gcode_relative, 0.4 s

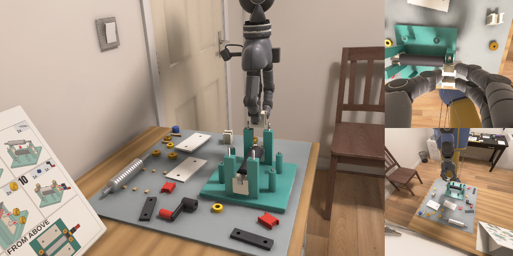R 667 -104 160, 0 1 -100, -39 -92 -1, 17, tips 0 -21 176, 15 19 178, -15 19 178. Camera 778 612 429, 7 -92 -38, -100 -4 -8

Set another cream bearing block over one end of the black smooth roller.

G91 G1 X0.1 Y-0.6 Z-10.6 A0.0 B0.1 C-0.3 S2.5
